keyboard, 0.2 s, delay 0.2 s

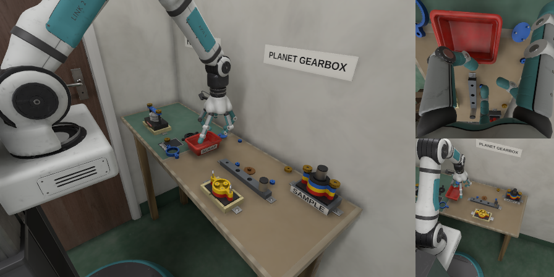R 30 421 782, -1 100 0, 96 1 -26, 48, tips 0 -32 133, 111 -36 131, 18 26 132, -19 26 132, -113 -37 129. Base. Camera 511, -1 50 86, 100 2 0

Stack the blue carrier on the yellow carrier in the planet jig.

> d6 s1 k6
